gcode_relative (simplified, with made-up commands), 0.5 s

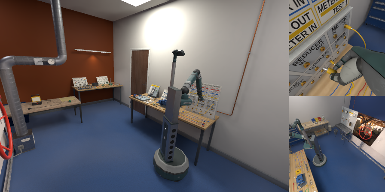R 554 276 1089, 7 70 -71, 66 -56 -49, 3, tips 14 34 124, 16 58 126, 7 45 63. Base. Camera -883 -1442 1711, 24 93 -28, 97 -23 5

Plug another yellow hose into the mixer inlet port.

G91 G1 X48.5 Y-62.5 Z-65.7 A-2.4 B7.6 C-9.9 S0.0
